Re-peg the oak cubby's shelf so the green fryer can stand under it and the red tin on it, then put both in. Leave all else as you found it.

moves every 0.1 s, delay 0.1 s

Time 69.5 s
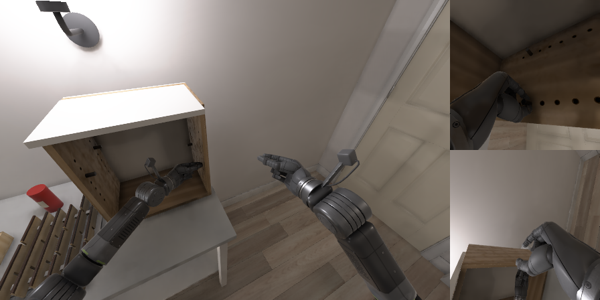C538 R531582342418500557552543574016t515525624i515569625m506543574r490541566l479539559e598625256 L473624379591500541537458417002t514465624i516443626m507455563r490457556l478458551e407623267 E500538

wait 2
L494500496
L490500495
L487501494t508470486
L484500493
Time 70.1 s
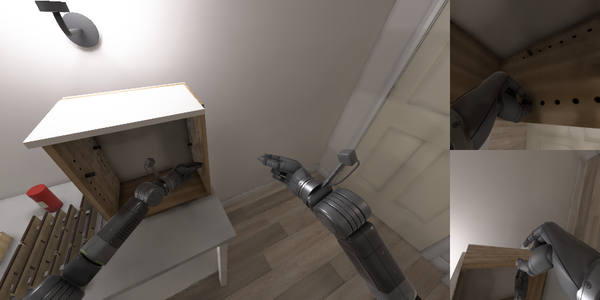C539 R531583342418500557552543574016t515525624i515569625m506543574r490541566l479539559e598625256 L472624378591500541537458417001t514465624i517443626m507455563r490457556l478458551e406623267 E500538

L483497493
L486491494t505472488i505529486
L495480498t504480493i503521491m500500499r500500499
L500470499t504486495i502515494
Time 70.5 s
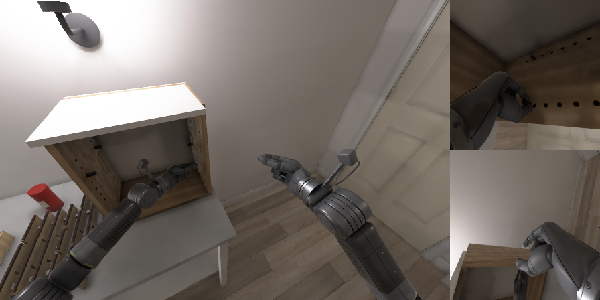C538 R531582342418500557552542574016t515525624i515569625m506543574r490541566l479539559e599625257 L468623377591500541537458417001t516465624i516443626m507455563r490457556l478458551e402621265 E500538

L504461500i501516494e498495507
L504460499i498517493e498493509
L502461499i501516494m500500501
L502467499
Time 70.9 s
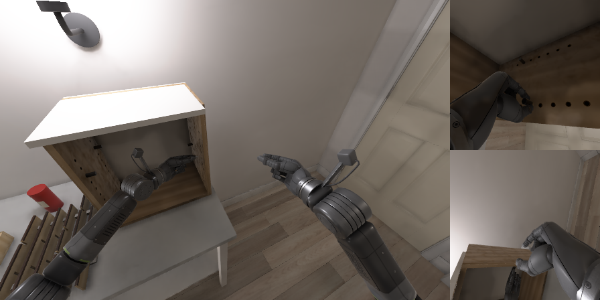C538 R531582342418500557552542574016t515525624i515569625m506543574r490541566l479539559e599625257 L468610376591500541537458417002t517466624i517442626m507455562r490457555l478458551e401619267 E500538

L505477501
L507487503t500485495i503517493
L507496502t499485495i503518493
Lt499484495
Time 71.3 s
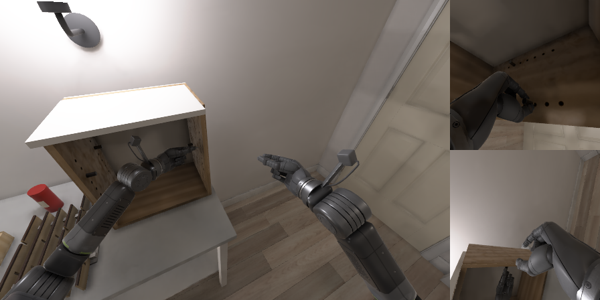C538 R531583342418500557552542574016t515525624i515569625m506543574r490541566l479539559e599625257 L470601377591500541537458417002t519465624i516443626m507455563r490457555l478458551e402618271 E500538

Lt499483494i503519492
Lt500482494
Li504520492
Lt500483494i504519493
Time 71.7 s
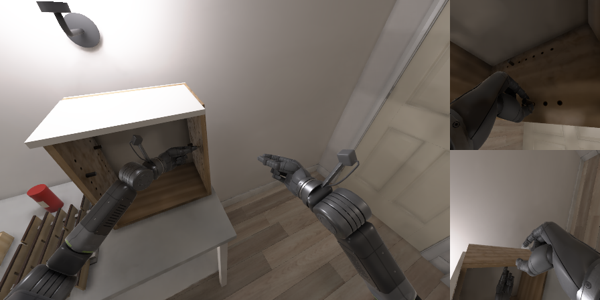C538 R531583342418500557552542574016t515525624i515569625m506543574r490541566l479539559e599625257 L470601377591500541537458417002t518466624i516443626m507455563r490457555l478458551e402618271 E500538

L500498500t499484495i503517493
Lt501485495
L501499501t504491497i498512495
L502501501i500510496
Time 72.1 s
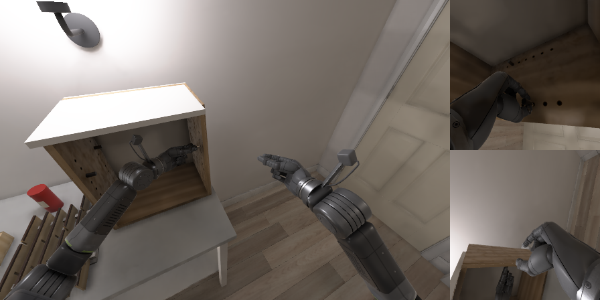C538 R531583342418500557552542574016t515525624i515569625m506543574r490541566l479539559e599625257 L470600377591500541537458417002t514466624i518443626m507455563r490457555l478458551e402618271 E500538

L503501501i501510497
L503500501t503490497i501509497
L503499501t501491498
L503499501
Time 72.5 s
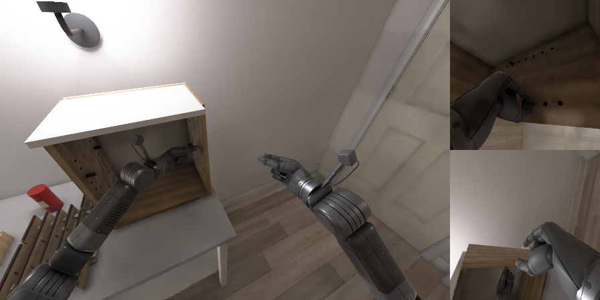C538 R531583342418500557552542574016t515525624i515569625m506543574r490541566l479539559e599625257 L471601378591500541537458417003t517466624i516442626m507455563r490457555l478458551e403618272 E500538

L504499501i502510497
L504499501t500489497i502511496
L504499501t500487496i502513495
Lt500486495i502515494
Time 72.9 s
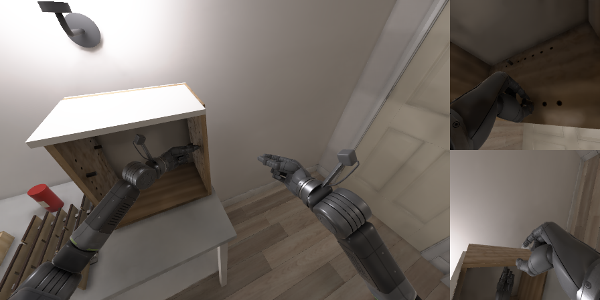C538 R531582342418500557552542574016t515525624i515569625m506543574r490541566l479539559e599625257 L472601379591500541537458417003t517466624i516443626m507455563r490457555l478458551e405618273 E500538

Lt500484495i502516494
Lt500482494i503518493
Lt501478492i504522491r500500501
L504499500t502470487i506530485
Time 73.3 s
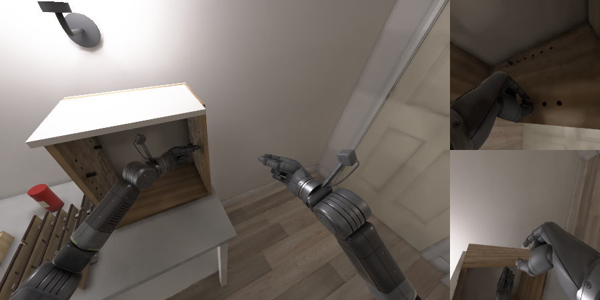C538 R531582342418500557552542574016t515525624i515569625m506543574r490541566l479539559e599625257 L472601379591500541537458417002t517466624i516443626m507455563r490457555l478458551e405618273 E500538

L506499501t502469486i506531484
L508498501i506532483
L509498502
L510499502
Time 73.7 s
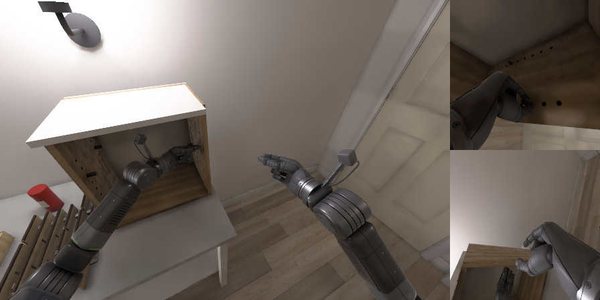C538 R531582342418500557552542574016t515525624i515569625m506543574r490541566l479539559e599625257 L473601379591500541537458417001t517465624i516443626m507455563r490457556l478458551e406619273 E500538

L511499502
hold
hold
hold
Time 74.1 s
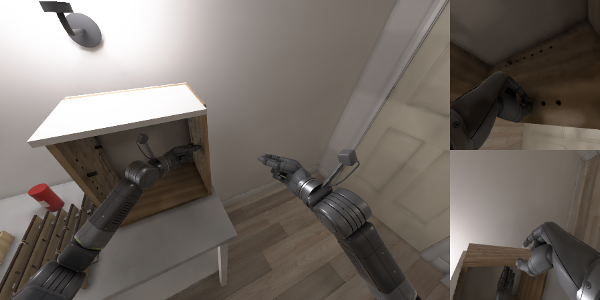C538 R531582342418500557552542574016t515525624i515569625m506543574r490541566l479539559e600625257 L474601379591500541538458417001t517465624i516443626m507455563r490457556l478458551e407619274 E500538

L511499502t503468484i507534481r500500499
L512499502t503466483i507536479
L513499503
L515499503t503466483
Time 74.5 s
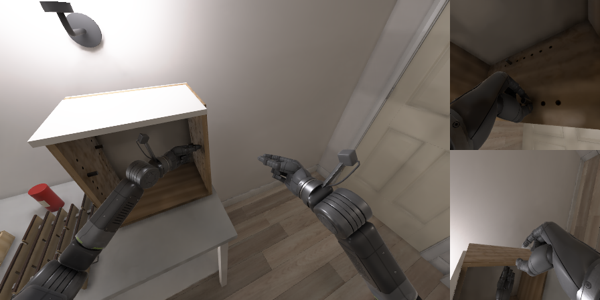C538 R531582342418500557552542574016t515525624i515569625m506543574r490541566l479539559e600625257 L474601380591500542538458418001t517464624i516443626m507455563r490457556l478458551e408619274 E500538

L516499503
L517499504
hold
hold
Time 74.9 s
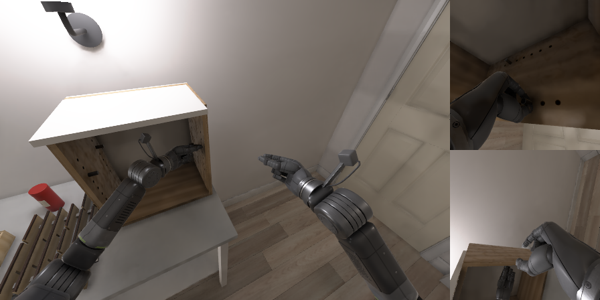C538 R532582342418500557552542574016t515525624i515569625m506543574r490541566l479539559e601625257 L476601380591500542538458418001t516465624i516444625m507455563r490457556l478458551e409620275 E500538

hold
L505499500t501481493i503520492
L498499498t500499500i500501500
L496498498t500501500i498500500
L496499498t501502500i494498499
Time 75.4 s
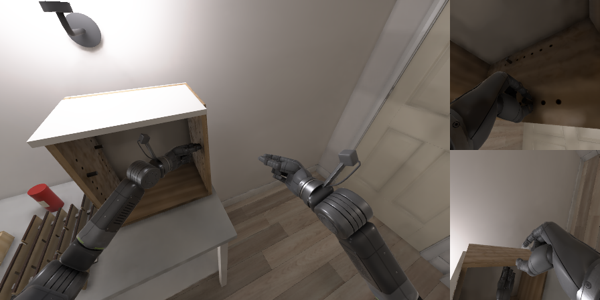C538 R531583342418500557552542574016t515525624i515569625m506543574r490541566l479539559e600625256 L474601379591500541538458418001t516465624i522444626m507455563r490457556l478458551e407619274 E500538

L491501495t501502499i498498499
L484500492t500502499i499498499e483494491
L476500492t499508500i498491500m500502503r500501504l500502503
L472502498i499491500m500501503r500501503
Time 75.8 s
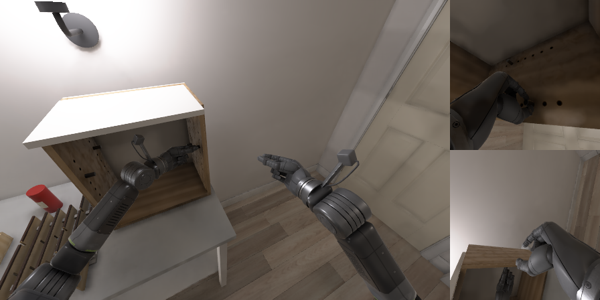C538 R531583342418500557552543574016t515525624i515569625m506543574r490541566l479539559e598625256 L470601378591500541537458417006t517468623i516440625m507455563r490457556l478458551e402618271 E500538

L473506514500499500500t499505501m499501507r500502507l501502506
L477511531500498500500i500498500r500501504l501500504
L480514541500498500500m500499505l501500503
L479515543500498500500m500499503r500500502l500500502
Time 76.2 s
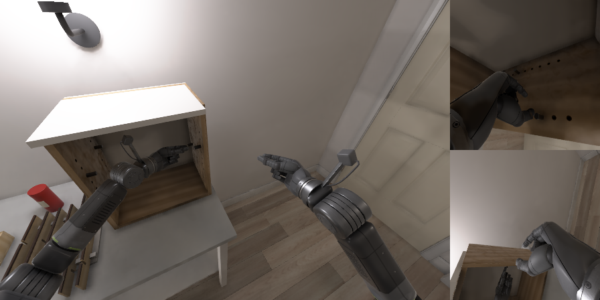C538 R531582342418500557552542574016t515525624i515569625m506543574r490541566l479539559e599625257 L460603383591500542538458418017t516475624i515431625m506456569r490459562l478460556e397614272 E500538

L478515543500497500500m500500502r500500502
L478516541500497500500m500500502r500500502l500500502
L481521538m500500502r500500502
L484528532500498500500m500500502
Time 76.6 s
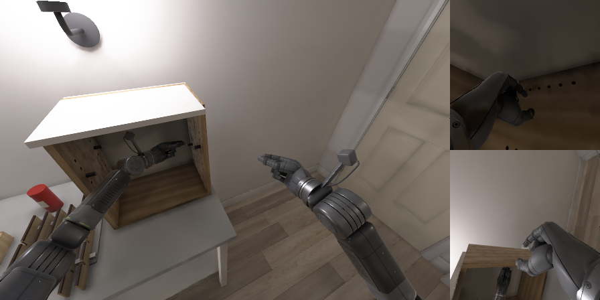C538 R531583342418500557552542574016t515525624i515569625m506543574r490541566l479539559e599625257 L451610400589500545540458419017t516475624i515431626m506456572r490459564l478460558e401609282 E500538

L490534523l501501501
L495535514
L504524508
L511512506
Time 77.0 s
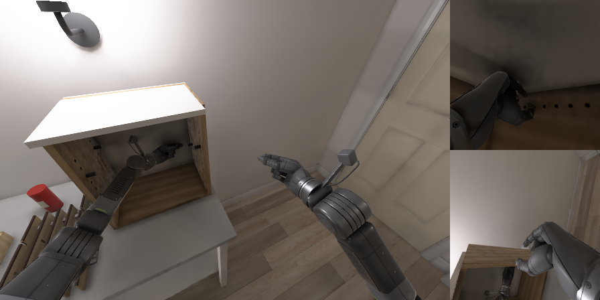C538 R531583342418500557552543574016t515525624i515569625m506543574r490541566l479539559e599625256 L446622410589499546541457420017t516475624i515431626m506456574r490459566l479461560e413610289 E500538

L515501506
L516499506
L516497505
L515496505
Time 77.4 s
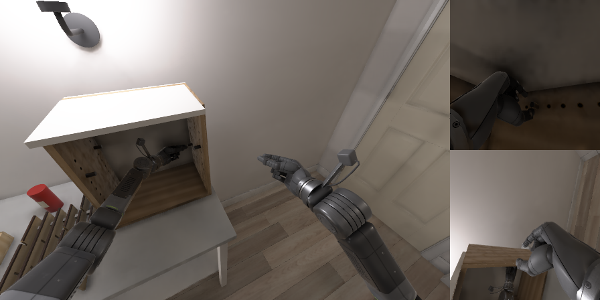C538 R531582342418500557552542574016t515525624i515569625m506543574r490541566l479539559e599625256 L451625413589500546542458420017t516475624i515431626m506456574r490459566l479461560e418609292 E500538

L509496503
hold
hold
L500499498
